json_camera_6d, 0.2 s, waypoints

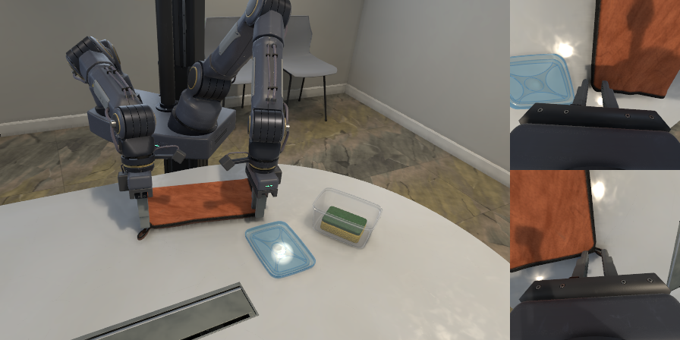R -249 112 863, 0 95 31, 28 30 -91, 24. L 7 94 938, -8 84 53, -27 -54 80, 24. Camera 605, 8 -84 -54
{"right": {"position": [-0.249, 0.112, 0.863], "rotation": [0.961, -0.088, 0.261, 0.276, 0.297, -0.914], "gripper": 0.024}, "left": {"position": [0.007, 0.094, 0.938], "rotation": [-0.960, 0.078, -0.269, -0.268, -0.535, 0.801], "gripper": 0.024}}

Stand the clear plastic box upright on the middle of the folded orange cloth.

{"right": {"position": [-0.247, 0.112, 0.853], "rotation": [0.966, -0.092, 0.240, 0.256, 0.268, -0.929], "gripper": 0.024}, "left": {"position": [0.010, 0.099, 0.929], "rotation": [-0.960, 0.082, -0.266, -0.268, -0.532, 0.803], "gripper": 0.024}}
